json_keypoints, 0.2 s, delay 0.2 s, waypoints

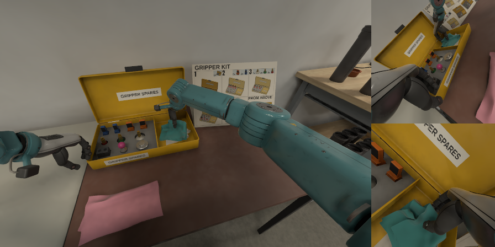R 687 -94 43, -13 0 -99, 99 0 -13, 27, tips 15 26 125, 21 68 125, 4 68 126. L 502 233 112, 0 0 -100, -87 48 0, 20, tips 15 -29 124, 21 -65 126, 4 -64 125. Base. Head -14 41. Camera 172 -21 494, 73 -19 -66, -25 -97 0
{"right": {"points": [703.5, -94.7, 162.1, 663.9, -94.3, 46.4, 710.7, -94.2, 40.0], "thumb": [15.0, 25.9, 124.6], "index": [20.7, 68.2, 125.4], "middle": [4.2, 68.1, 125.7]}, "left": {"points": [502.2, 233.3, 232.0, 484.3, 242.5, 112.0, 519.7, 222.9, 112.1], "thumb": [15.0, -29.1, 124.2], "index": [21.0, -64.7, 125.6], "middle": [4.3, -64.4, 125.1]}, "base": [0.0, 0.0, 0.000], "head": [-0.250, 0.720]}

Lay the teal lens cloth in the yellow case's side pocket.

{"right": {"points": [703.5, -94.5, 164.4, 664.5, -94.1, 48.6, 709.9, -94.1, 42.4], "thumb": [15.1, 26.1, 124.6], "index": [21.2, 67.1, 125.3], "middle": [4.2, 67.0, 125.5]}, "left": {"points": [502.9, 233.0, 232.1, 484.3, 242.3, 112.2, 519.4, 223.2, 111.9], "thumb": [15.0, -29.1, 124.3], "index": [21.0, -64.7, 125.7], "middle": [4.2, -65.5, 124.7]}, "base": [0.2, 0.0, 0.000], "head": [-0.252, 0.720]}
